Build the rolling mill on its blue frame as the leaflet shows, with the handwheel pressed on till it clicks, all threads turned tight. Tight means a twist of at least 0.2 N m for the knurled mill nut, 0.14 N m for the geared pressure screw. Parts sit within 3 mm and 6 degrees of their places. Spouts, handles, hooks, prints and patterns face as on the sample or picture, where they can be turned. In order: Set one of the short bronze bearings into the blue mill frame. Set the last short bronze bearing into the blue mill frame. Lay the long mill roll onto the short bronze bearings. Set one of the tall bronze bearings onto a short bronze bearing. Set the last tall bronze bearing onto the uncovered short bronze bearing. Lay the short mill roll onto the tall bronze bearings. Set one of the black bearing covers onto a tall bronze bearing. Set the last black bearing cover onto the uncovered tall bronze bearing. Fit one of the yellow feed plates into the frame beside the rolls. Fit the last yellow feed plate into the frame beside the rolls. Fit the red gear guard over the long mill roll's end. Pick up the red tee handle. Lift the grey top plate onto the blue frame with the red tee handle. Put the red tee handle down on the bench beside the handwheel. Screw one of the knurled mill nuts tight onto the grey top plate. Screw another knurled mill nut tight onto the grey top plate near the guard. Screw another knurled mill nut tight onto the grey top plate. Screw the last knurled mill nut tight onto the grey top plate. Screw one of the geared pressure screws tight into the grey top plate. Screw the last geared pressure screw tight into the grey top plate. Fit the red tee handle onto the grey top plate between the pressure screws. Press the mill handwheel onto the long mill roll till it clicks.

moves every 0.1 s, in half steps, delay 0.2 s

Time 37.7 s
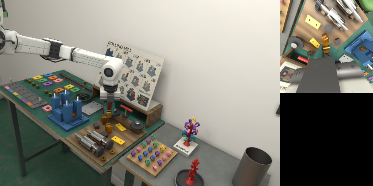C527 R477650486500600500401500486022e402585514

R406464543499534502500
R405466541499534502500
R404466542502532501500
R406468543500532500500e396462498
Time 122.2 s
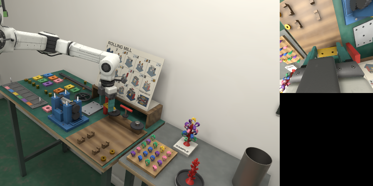C527 R472647493500600500433500574065e396579518

R400456500500494500500
R398462499500492500500
R398466499499492502500
R395472500499492502500
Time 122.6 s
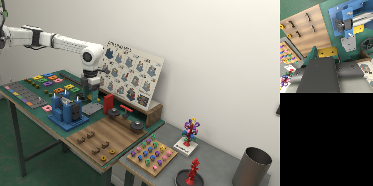C527 R451637493501600501429500571065e376574521

R393478498499494502500e388478481
R392490500500494500500e383484469
R395506500500492500500e385492458
R405532499499492502500
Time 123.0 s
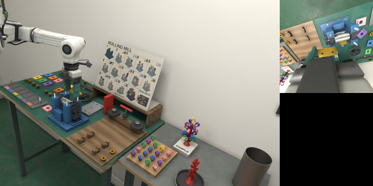C527 R426632493500600500425500566065e347570516

R420554501499494502500
R448570501500494500500
R474572501500494500500
R491560499
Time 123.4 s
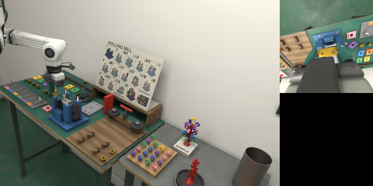C527 R409643493500600500422500562065e328573506

R498544499
R500536500
R500530500
R500518500
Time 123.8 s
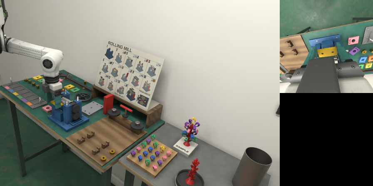C527 R408653493500600500421500561065e328578505

hold
hold
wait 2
R504504505
R508512510
